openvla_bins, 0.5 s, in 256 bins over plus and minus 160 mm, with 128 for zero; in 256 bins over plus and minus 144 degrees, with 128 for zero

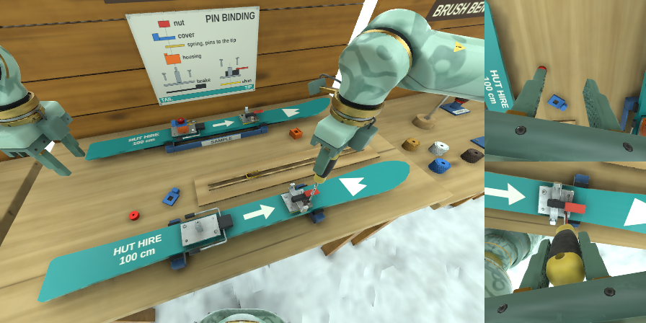R 176 4 389, 0 67 75, 77 -48 42, 32. L -391 -1 416, -1 66 75, -2 -75 66, 46. Base. Head 0 49. Camera 508, 0 -66 -75

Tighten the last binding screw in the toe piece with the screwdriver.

134 128 128 128 166 170 0 128 128 128 128 128 128 107 128 128 128 128 128
